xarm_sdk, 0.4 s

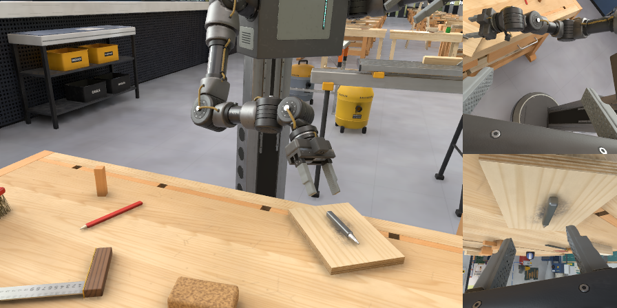R 667 -266 86, 76 -6 -65, -10 97 -20, 64. L 482 72 465, -21 -74 -63, -97 8 23, 110. Camera 1286 -767 485, -85 37 -38, 39 92 2
right.set_servo_cartesian([667.0, -265.7, 85.8, -162.8, 47.0, -161.5])
right.set_gripper_position(492)
left.set_servo_cartesian([482.3, 72.1, 464.7, 159.9, -47.6, -79.5])
left.set_gripper_position(850)

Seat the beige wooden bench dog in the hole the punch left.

right.set_servo_cartesian([627.8, -315.2, 101.9, -150.9, 38.1, -139.6])
left.set_servo_cartesian([482.4, 71.6, 464.6, 159.9, -47.5, -79.4])
